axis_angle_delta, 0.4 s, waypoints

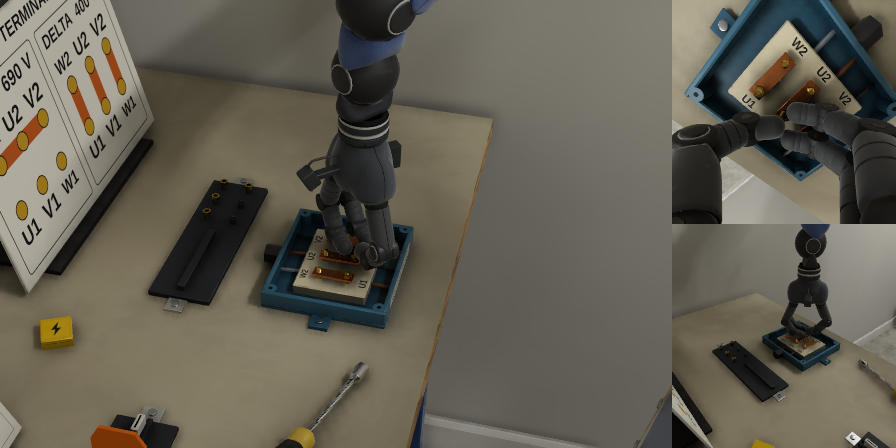R 650 -195 835, -1 0 -100, 92 -39 -1, 0, tips 0 -11 158, 15 12 161, -15 8 159. Base. Camera -25 680 1718, 50 -62 -60, -77 -64 2

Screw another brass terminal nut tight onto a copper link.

position: -0.1 -0.1 0.0; rotation: -0.84 0.38 0.38 0.1; gripper: 0.6; thumb: 0.0 -0.3 0.0; index: 0.0 0.4 0.0; middle: 0.0 0.4 0.0
base: 0.0 0.0 0.0
